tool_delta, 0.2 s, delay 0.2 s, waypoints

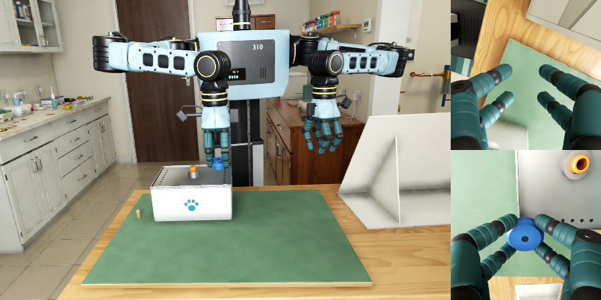R -27 246 722, 1 100 -1, 3 1 100, 17, tips 20 -16 128, 19 17 130, -19 18 130, -19 -19 130. L 251 257 828, -1 100 -1, 39 -1 -92, 28, tips 18 22 131, 19 -23 131, -19 -22 131, -19 22 131. Base. Camera 416, -1 29 96, 100 4 0

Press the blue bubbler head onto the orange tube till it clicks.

R570558495500501501485t498524487i501460472m501460472r501543469 L500500500500501500501t500500500i500500500m500500500r500500500 B499500500
